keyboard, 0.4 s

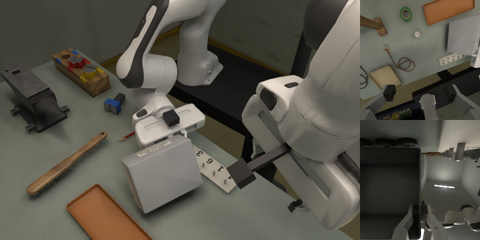R 4 632 564, 51 9 -86, 86 -1 51, 3. L 145 395 280, -17 98 6, -43 -12 89, 80. Camera 729, 0 69 72, 100 0 0

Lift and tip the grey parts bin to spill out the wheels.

R> d7 r2 s12 x3
